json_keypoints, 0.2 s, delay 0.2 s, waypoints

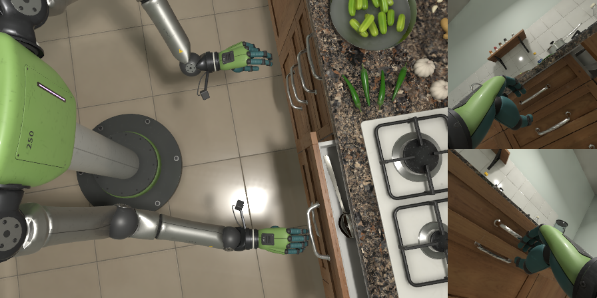R 731 -244 10, 83 4 -55, 55 2 84, 20, tips 15 29 124, 21 64 125, 4 64 125, -12 65 122, -28 67 109. L 596 274 56, 82 11 -56, -55 -9 -83, 50, tips 15 -14 124, 24 -79 125, 6 -79 125, -10 -40 66, -22 -39 60. Camera 492 -144 1196, -1 13 -99, 100 4 0
{"right": {"points": [631.2, -248.6, 75.9, 720.4, -244.4, -6.6, 742.3, -243.8, 26.6], "thumb": [14.8, 29.4, 124.2], "index": [20.8, 64.4, 125.2], "middle": [3.8, 63.8, 125.5], "ring": [-12.5, 65.2, 121.8], "little": [-27.8, 66.8, 109.5]}, "left": {"points": [497.1, 261.0, 122.7, 576.8, 270.4, 26.9, 615.2, 276.9, 85.1], "thumb": [14.8, -14.1, 124.4], "index": [24.0, -78.9, 125.2], "middle": [6.2, -79.4, 125.4], "ring": [-10.1, -40.1, 65.8], "little": [-21.8, -39.2, 59.9]}}

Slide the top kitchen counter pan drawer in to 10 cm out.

{"right": {"points": [625.9, -249.7, 77.2, 714.6, -245.4, -5.8, 736.8, -244.7, 27.6], "thumb": [14.9, 29.4, 124.2], "index": [20.8, 64.3, 125.2], "middle": [4.0, 65.3, 126.1], "ring": [-12.5, 65.1, 121.8]}, "left": {"points": [497.8, 260.9, 122.5, 577.7, 270.3, 26.9, 615.8, 276.7, 84.6], "thumb": [14.9, -14.8, 124.3], "index": [23.9, -78.9, 125.2], "middle": [6.2, -79.4, 125.3], "ring": [-10.2, -39.2, 65.0], "little": [-21.5, -39.2, 60.0]}}
